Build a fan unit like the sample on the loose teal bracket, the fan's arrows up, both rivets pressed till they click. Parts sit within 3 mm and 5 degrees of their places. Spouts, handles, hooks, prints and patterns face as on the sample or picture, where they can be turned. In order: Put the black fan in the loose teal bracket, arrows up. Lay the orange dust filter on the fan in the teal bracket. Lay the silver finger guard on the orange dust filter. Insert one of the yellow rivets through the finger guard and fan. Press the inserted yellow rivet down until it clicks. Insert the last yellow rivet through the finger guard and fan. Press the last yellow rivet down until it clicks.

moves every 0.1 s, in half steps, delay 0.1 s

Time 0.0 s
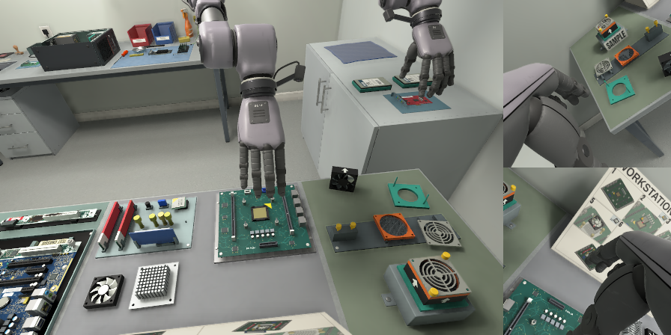C541 R502583343499600500505500400096t515488623i526605624m505606625r484606622l460602603e468518441 L601577415500600500494500600096t515512623i526395624m505394625r484394622l460398603e595520520

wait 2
Lr501511501l500502501
Lr504542494l505524507
Lr505563467l511553495
Lr503551447l512561467
Lr501523457l507539453
Lr500504479l502511465
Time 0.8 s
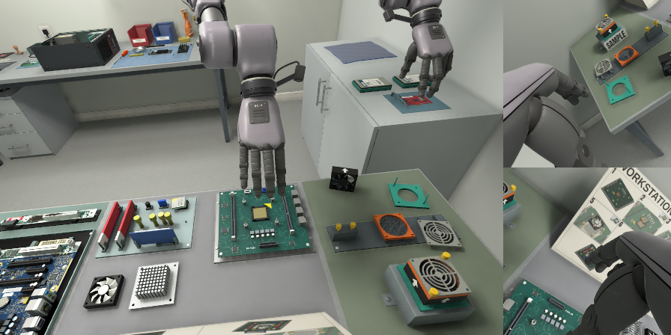C541 R502583343499600500505500400096t515488623i526605624m505606625r484606622l460602603e468518441 L601577415500600500494500600096t515512623i526395624m505394625r489460581l473460587e595520520

Lr500501493l499498485
Lr500500495l500499494
R496498500 L498500500498504498500t500497501i500503501m500504500
R492496498498502500500 L494498498494512496500t500495501i500505501m500505500r500499498
R484494495498502502500 L490496497490520491500m500505500
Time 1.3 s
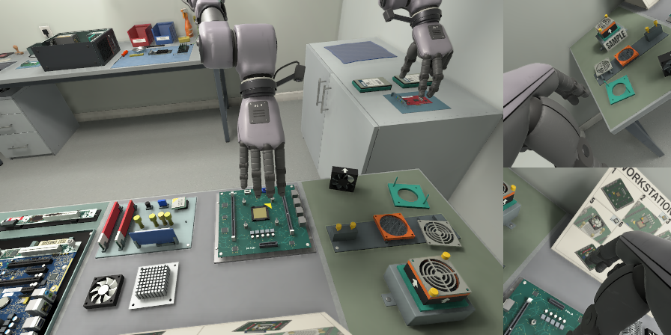C541 R501583343499600500505500400096t515488623i526605624m505606625r484606622l460602603e467518441 L601577415501600499496501600096t515511623i526396625m505396625r489460567l473463560e595520520

R478492495496504502500 L488494495487526487500t500496501i500505500m500505500
R472486492494504504500 L486494495483530485500i500501500m500501500
R466484492494506504500 L486494495483532485500t500487502i500505501m500505500r500500499l500500499
R463480490494506504500 L486494497483532485500t500499500i500501500m500502500r500500499l500499500
R457478490492506506500 L486494495483532485500t500499500i500501500
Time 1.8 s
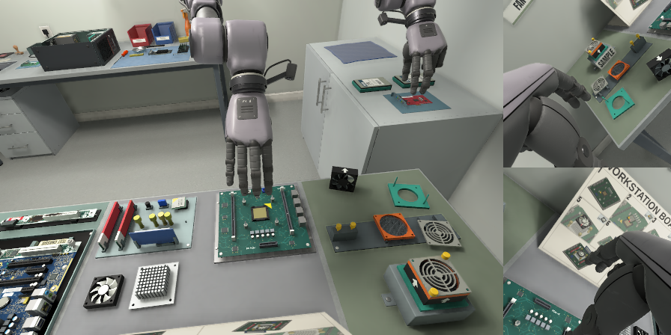C541 R495580341497600495501495400096t515488623i526605624m505606625r484606622l460602603e465520443 L598576413511598485522513597083t515501626i525403626m505402625r489460566l473463559e594519524

R454476491492506506500 L486494495485530487500t500489501i500507501m500507500r500500498l500500499
R456474493492508506500 L488494495485530487500t500502499i500500499m500501500r500500501l500501500
R456472493490508505500 L486494495483532485500t500497500i500501500m500503500r500500501
R454474495490508505500 L486496497483532485500t500507498i500496499m500497500l500500501
R454472497490506505500 L486496497485532485500
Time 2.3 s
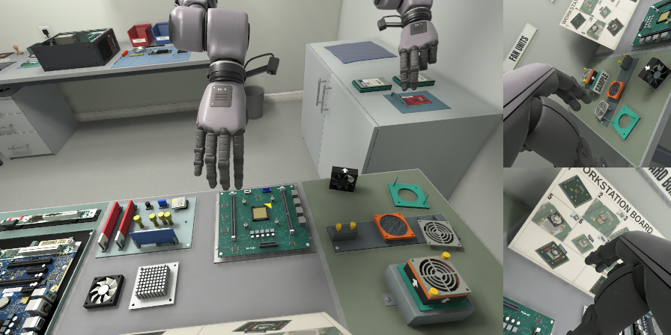C541 R483573339492599487495487401096t515488623i526605624m505606625r484606622l460602603e460523447 L595574411517592466551522584079t515499625i525405626m505406625r489460566l473463559e596517526

R458470498492506506500 L488496495485532485500
R458470500492506506500 L488494495485532487500m500499500
R460468500490506505500 L490494495485532487500m500499500
R460466502490506505500 L490494495483532485500
R460466504490506505500 L488496495483532485500
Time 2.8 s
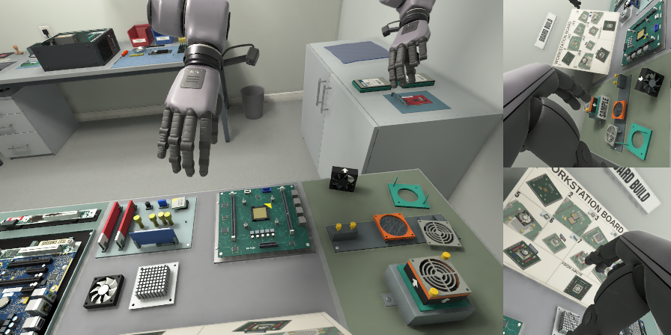C541 R471565338486597479491478403096t515488623i526605624m505606625r484606622l460602603e456525451 L592572409516584449575524562084t515503624i525403625m505404625r489460566l473463560e603513525

R460464504490506505500 L488496495483532485500
R462466506492506506500 L488496495485532485500
R463464508492506506500 L490496495485532485500
R463462510490506505500 L490496493483532485500
R465462510490506505500 L490496495483532485500
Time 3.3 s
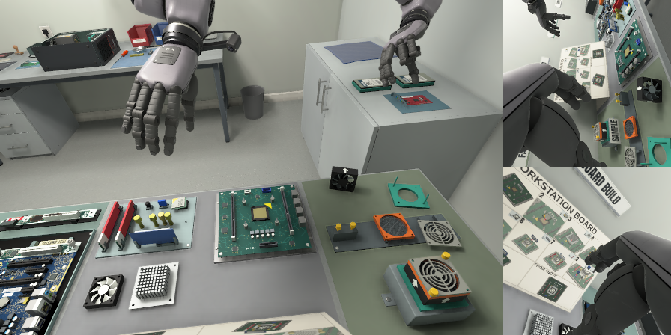C541 R461555339481594472487469406096t515488623i526605624m505606625r484606622l460602603e451528455 L588571407510573433592520535084t515503624i525403625m505403625r489460566l473463560e610509522

R465462510490506505500 L488494495485532485500
R469462510490504505500 L490494493485532485500
R473466512492504506500 L490496493485532485500
R477470511492504504500 L490496493485532487500
R481474509494502504500 L490494493485532487500
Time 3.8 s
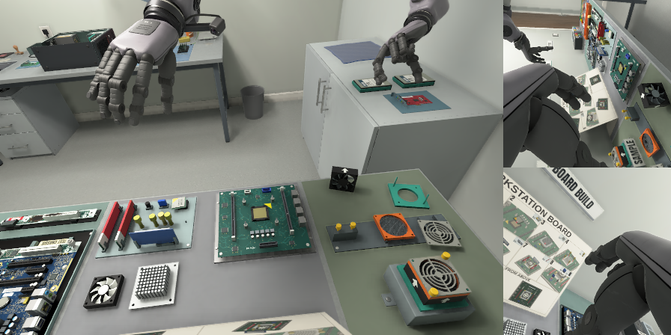C541 R453545342475590465484460410096t515488623i526605624m505606625r484606622l460602603e446529459 L585569406498562422599509505084t515503624i525403625m505403625r489460566l473463560e615508517

R487480509496502504500 L492496494485528487500
R490484507496502502500 L494498496489522489500
R494490504 L496500498494514494500
L498498498498506498500
hold
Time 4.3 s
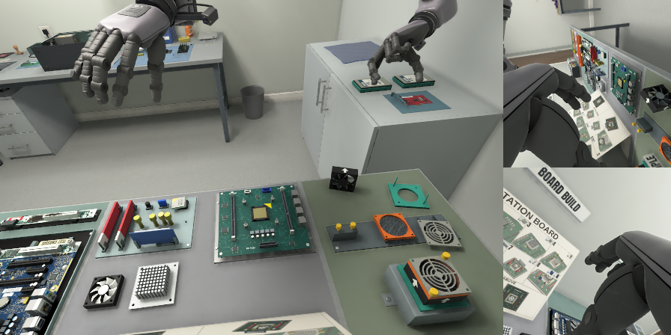C541 R450541343473588462484457411096t515488623i526605624m505606625r484606622l460602603e445529461 L583568404488555417599500485084t515503624i525403625m505403625r489460566l473463560e616508514

R500500500 L500500500
hold
B502496494
B508486479
B515474461
B518468452
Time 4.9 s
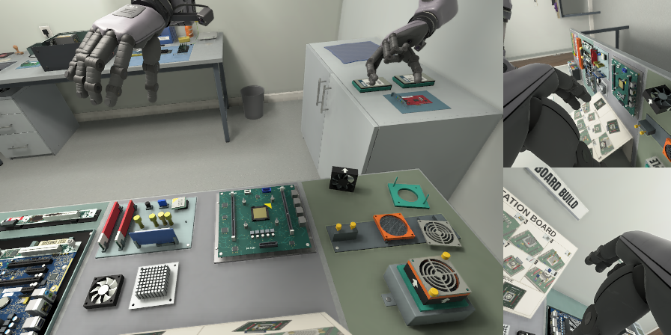C541 R441541344472588463480457412096t515488623i526605624m505606625r484606622l460602603e438529461 L577568400484555418598500481084t515503624i525403625m505403625r489460566l473463560e611508504

B517470456
B512480470
hold
hold
L506500504
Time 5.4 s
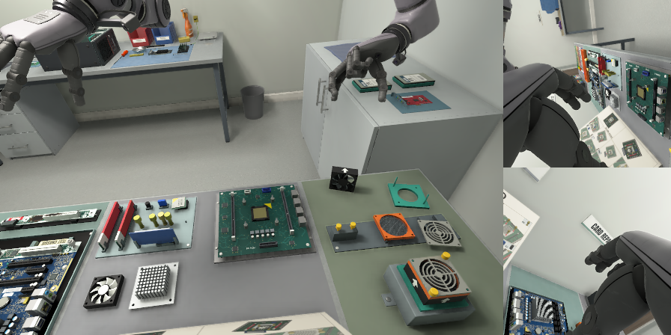C541 R413541344468588466471457415096t515488623i526605624m505606625r484606622l460602603e426529461 L554568385475555420596500471084t515503624i525403625m505403625r489460566l473463560e603508489

hold
hold
hold
hold
R500506500 L500506500
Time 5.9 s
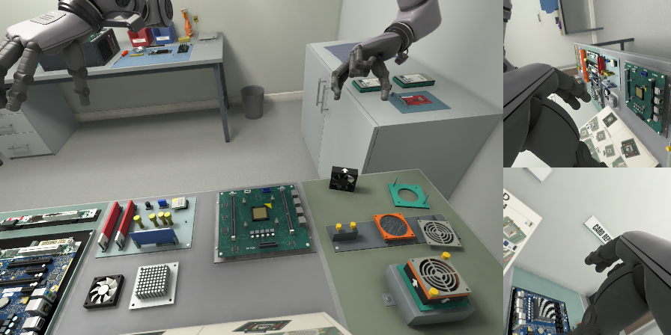C541 R415541345468588466471457415096t515488623i526605624m505606625r484606622l460602603e426529461 L555568386475555420596500471084t515503624i525403625m505403625r489460566l473463560e603508489

R500516500e500516500 L500516500e500516500
R500530500e500532500 L500530500e502530500
R500542500e500544500 L500542500e502542500
R500548500e500544502 L500550500e496548500
R500552500e500544502 L500552500e494550500
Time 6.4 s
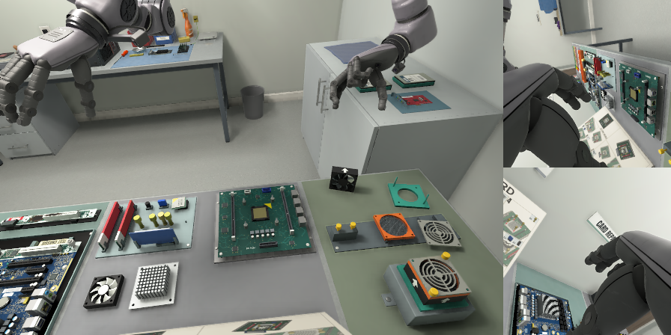C541 R415549344468588466471457415096t515488623i526605624m505606625r484606622l460602603e426537462 L555577386475555420596500471084t515503624i525403625m505403625r489460566l473463560e602517489

R500552500e500544502 L500550500e496548500
R500546500e500544500 L500544500e500544500
R500542500e500544500 L500542500e500542500
R500542500e500544500 L500542500e500542500
R500544500e500544500 L500544500e500544500
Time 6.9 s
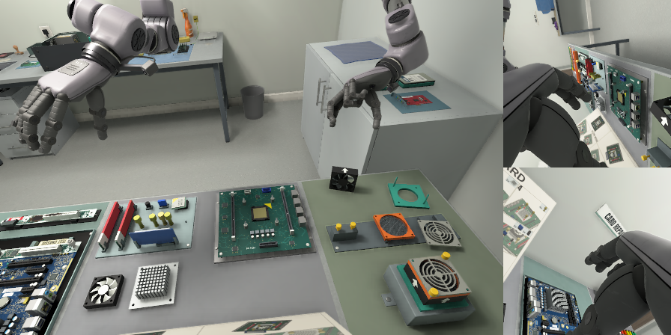C541 R414562344468588466471457415096t515488623i526605624m505606625r484606622l460602603e426549462 L555589386475555420596500471084t515503624i525403625m505403625r489460566l473463560e602529489

R500542500e500544500 L500542500e500542500
R500542500e500542500 L500542500e500542500
R500540500e500542500 L500542500e500542500
R500542500e500542500 L500542500e500542500
R500540500e500542500 L500540500e502542500
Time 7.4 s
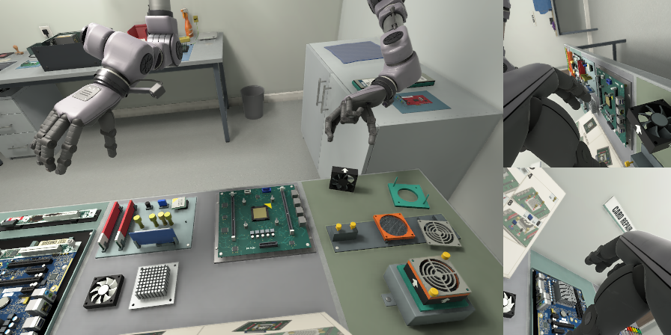C541 R414573345468588466471457415096t515488623i526605624m505606625r484606622l460602603e426560462 L555600386475555420596500471084t515503624i525403625m505403625r489460566l473463560e602540489

R500544500e500544500 L500542500e500542500
R500540500e500542500 L500542500e502542500
R500536500e500542498 L500536500e506538500
R500524500e498536496 L500524500e510528501
hold
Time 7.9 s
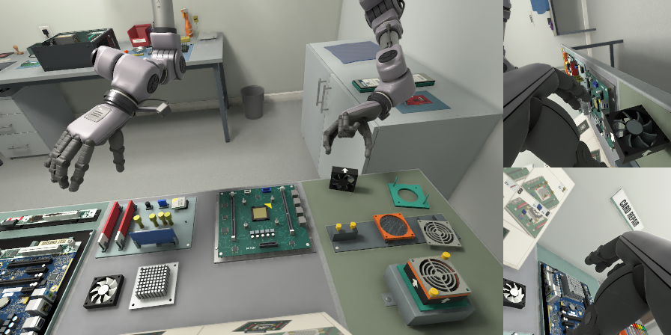C541 R414583345468588466471457415096t515488623i526605624m505606625r484606622l460602603e426571462 L555609386475555420596500471084t515503624i525403625m505403625r489460566l473463560e603550489

L500502500
hold
hold
hold
R500502500 L498512494t500497500i500501500m500501500
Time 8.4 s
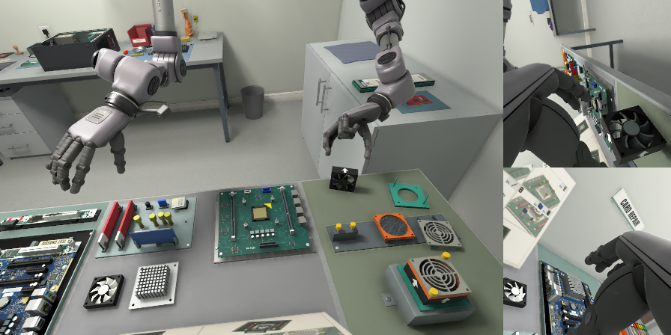C541 R414583345468588466471457415096t515488623i526605624m505606625r484606622l460602603e426571461 L555610386475555420596500471084t515503624i525403625m505403625r489460566l473463560e603550489

L497522488
L493534482t500493501i500503500m500503500r500500499l500500499
L493538480t500499500i500501500m500501500r500500501
L493542478i500502500m500502500r500500501
L493540478r500500501
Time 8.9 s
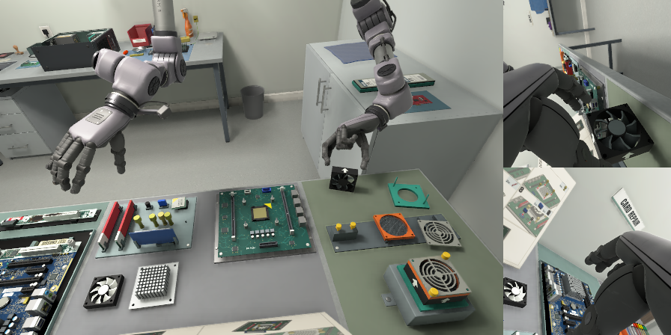C541 R414583345468588466471457415096t515488623i526605624m505606625r484606622l460602603e426571461 L554618381475554420596501471078t515499624i525406625m505405625r489460566l473463559e594558485

L493534480l500500501
L495526486m500501500
L496516492
hold
L500500500500498500500
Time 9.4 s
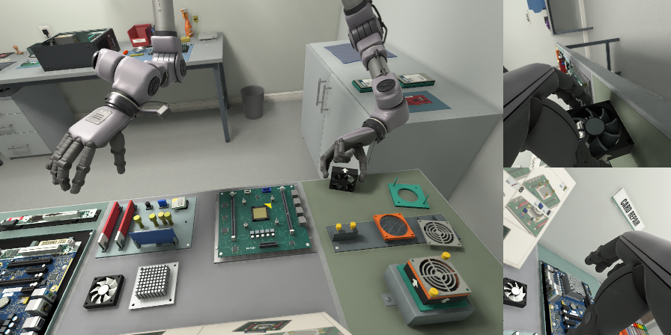C541 R414583345468588466471457415096t515488623i526605624m505606625r484606622l460602603e426571461 L552624378475555420596500471078t515499624i525407625m505407625r489460567l473463560e588562481

Lt500497500i500502500m500502500
Lt500494500i500505500m500505500
L500502500t500491500i499508500m500508500
Lt500494500i499510500m500510500
Lt500495500i500505500m500505500
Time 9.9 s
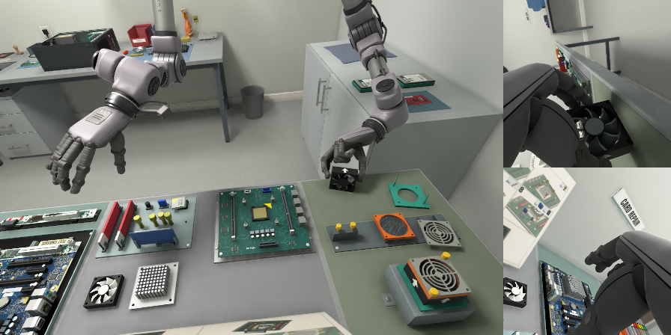C541 R414583345468588466471457415096t515488623i526605624m505606625r484606622l460602603e426571461 L553624378476555420596500472063t515493624i524414625m505414625r489460567l473463560e588562482

Lt500498500i500499500m500500499
Lt500490500i500501500m500501499r500500498l500500499
Lt501484499i500506500m500505499r500500497l500500497
Lt501482499i499509500m500509499
Lr500500497l500500497
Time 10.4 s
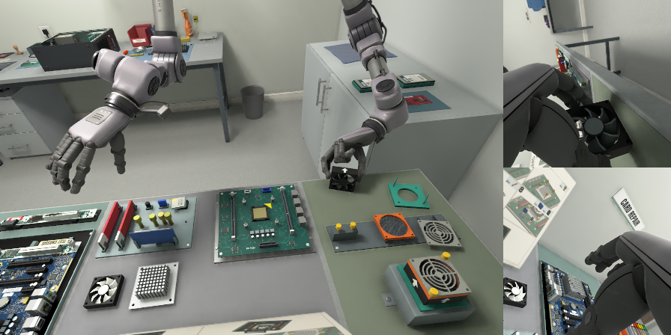C541 R414583345468588466471457415096t515488623i526605624m505606625r484606622l460602603e426571461 L553624378476555420596500472061t515490624i524414625m505414625r489460564l473463558e588562482

Lt501482498i499511499m500511499r500500497l500500498
Lm500510499l500500498
Lr500500497l500500498
L500498500
L500486500504496502500i499509500r500499497l500499498
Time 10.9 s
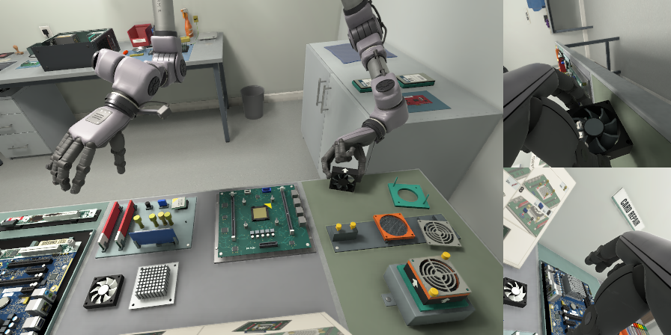C541 R414583345468588466471457415096t515488623i526605624m505606625r484606622l460602603e426571461 L553624378476555420596501472060t515491624i524415625m505415625r489460560l473463554e588562482

L500472500510492505500
L500466498517486511500
L500468498523480515500r500499498l500499498
L502470496525476517500
L506476496525476515500
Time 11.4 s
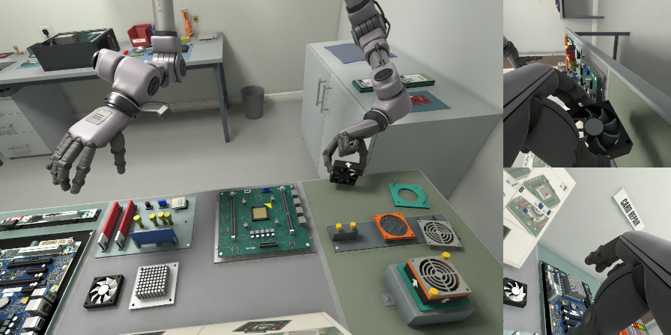C541 R414583345468588466471457415096t515488623i526605624m505606625r484606622l460602603e426571461 L553616378481565426598514487060t515491624i524415625m505415625r488458557l473461552e592560484

L512480495527476516500
L516482493527478518500r500499499l500499499
L521486489525476517500
L525492489525476515500
L527496490527476516500
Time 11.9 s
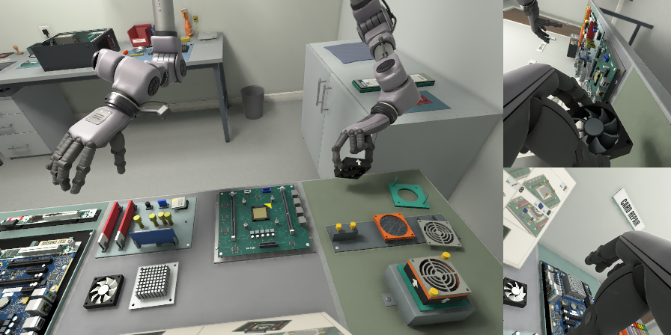C541 R414583345468588466471457415096t515488623i526605624m505606625r484606622l460602603e426571461 L558613376485578440595528512060t515491624i524415625m505415625r488457555l472460551e596557483

L531496488527476518500
L533498486525476517500
L533498486525476515500
L533498488527478516500
L533498488527476516500
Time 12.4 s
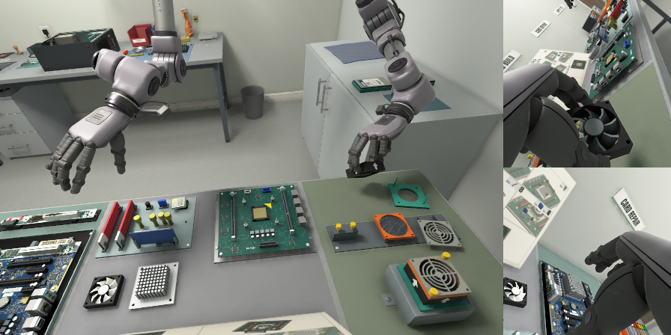C541 R414583345468588466471457415096t515488623i526605624m505606625r484606622l460602603e426571461 L566613374483589457585536540060t515491624i524415625m505415625r488457555l472460551e600554479

L533500488527476516500
L533498488525476517500
L533498486525476517500
L533500486527476516500
L533500488527476516500
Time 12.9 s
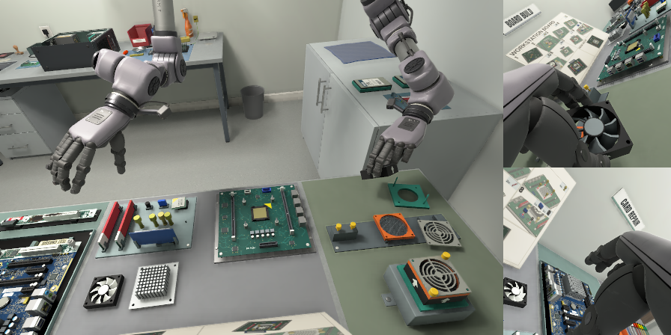C541 R415583345468588466471457415096t515488623i526605624m505606625r484606622l460602603e426571461 L574613371476594475568534565060t515491624i524415625m505415625r488457555l472460551e603552474

L535500488527476516500
L535500488525476515500
L533500488525478515500
L533500488527476518500
L535500488527476518500
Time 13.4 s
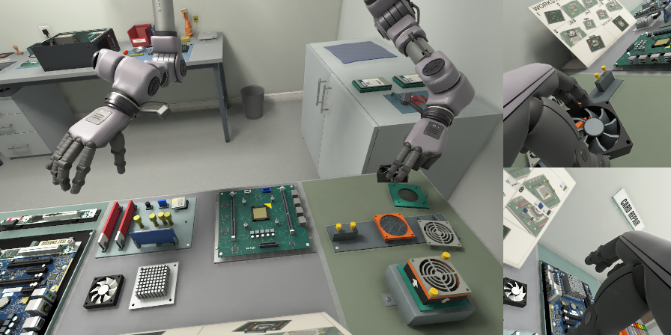C541 R414583345468588466471457415096t515488623i526605624m505606625r484606622l460602603e426571461 L582613369465593492547525585060t515491624i524415625m505415625r488457555l472460551e604550469

L535500488527476516500
L533500488525478515500
L533502488525478515500
L535502488525476515500
L531506490525478513500
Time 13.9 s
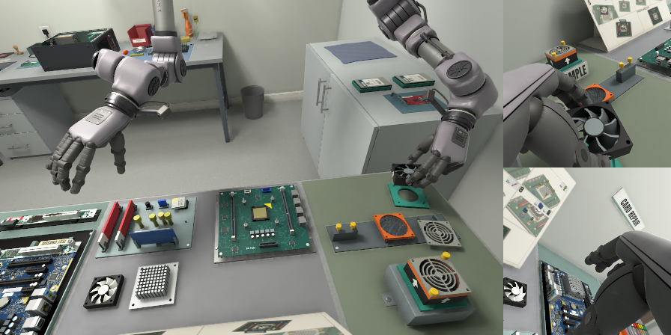C541 R414583345468588466471457415096t515488623i526605624m505606625r484606622l460602603e426571461 L591613366452588505525509596060t515491624i524415625m505415625r488457555l472460551e604549462

L525512491521482511500
L514514495512490507500
L506514498
L502510500
L500506500500500500500
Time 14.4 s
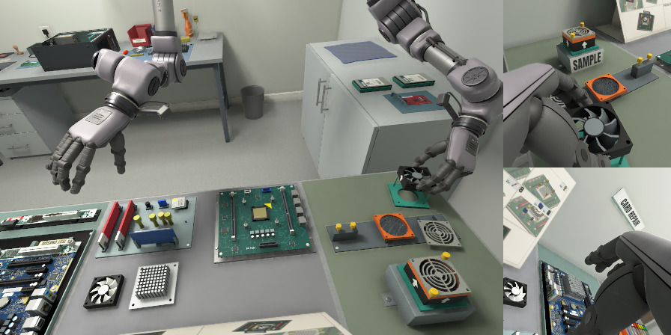C541 R414583345468588466471457415096t515488623i526605624m505606625r484606622l460602603e426571461 L594616365446584509516500599060t515491624i524415625m505415625r488457555l472460551e602550457

L500504500
L500502500
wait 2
L500502500t503482498
L498506498502498500500
L498510498
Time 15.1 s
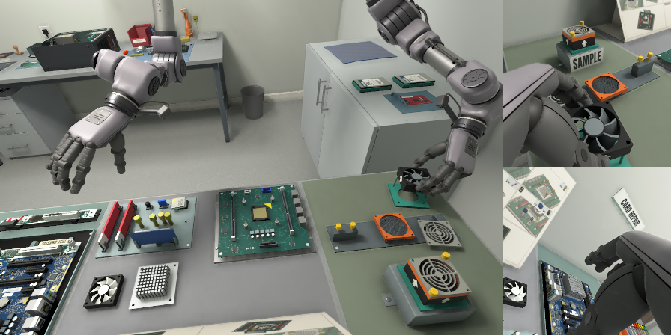C541 R414583345468588466471457415096t515488623i526605624m505606625r484606622l460602603e426571461 L594617365446584509516500599060t515491624i524415625m505415625r488457555l472460551e601550457

L498510500
L500510500
L500512500t500482498
L500514500
L498514500
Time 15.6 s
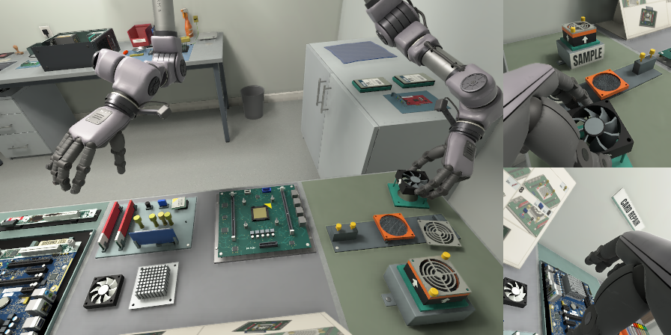C541 R414583344468588466471457415096t515488623i526605624m505606625r484606622l460602603e426571461 L594620365446584509516499599060t516490624i524415625m505415625r488457555l472460551e599552455

L500510500
L500510500
L500510500
L500512500
L500512500
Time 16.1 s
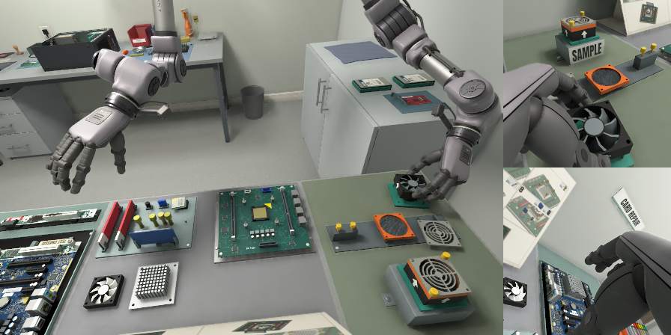C541 R414583345468588466471457415096t515488623i526605624m505606625r484606622l460602603e426571461 L594623365446584509515499599060t515490624i524415625m505415625r488457555l472460551e598552454

L500512500
L500510500
L500510500
L500512500
L500512500
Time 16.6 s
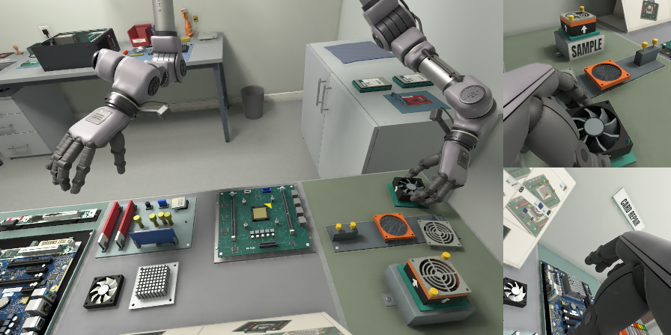C541 R414583345468588466471457415096t515488623i526605624m505606625r484606622l460602603e426571461 L594626365446584509516499599060t515490624i524415625m505415625r488457555l472460551e596553452

L500508498
hold
L500502500
hold
hold
Lt501491500i500505500m500504500
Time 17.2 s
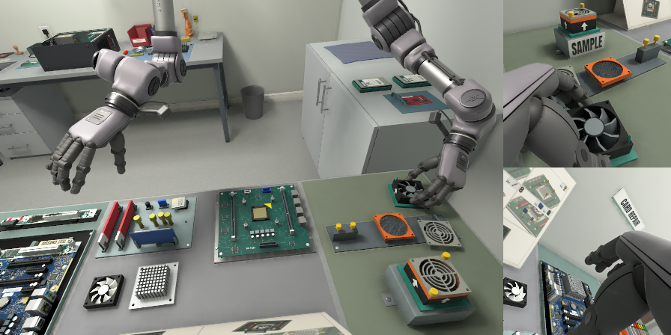C541 R414583344468588466471457415096t515488623i526605624m505606625r484606622l460602603e426571461 L594627365446584509516499599063t515493624i524415626m505415625r488457555l472460551e595553451

Lt500501500i500501500m500501500
Li500499500m500499500
hold
Lt500499500i500498500m500498500
Lt500501500m500498500
Lt500503500i500496500m500495500
Li500497500
Li500498500m500495501
Li500501500
L502492500t500503500i500499500m500495501r500501503l500501502
